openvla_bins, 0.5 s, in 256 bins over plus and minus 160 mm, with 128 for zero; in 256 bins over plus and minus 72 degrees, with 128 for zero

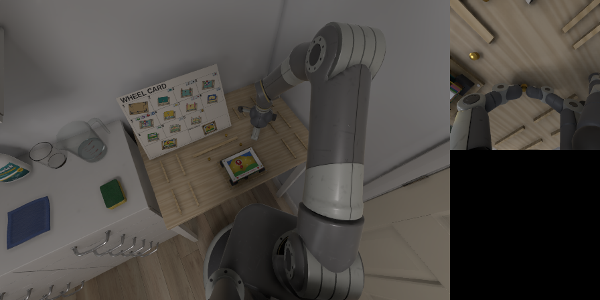R 155 -90 1003, 0 47 89, 32 -84 44, 5, tips 0 -17 158, 30 119 162, 0 12 160, -30 119 162. Base. Head 20 62. Camera 860, 0 -47 -88

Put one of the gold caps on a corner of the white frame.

119 130 77 128 128 128 0 128 128 128 128 127 128 128 128 128 128 127 128 128 128 128 128 128
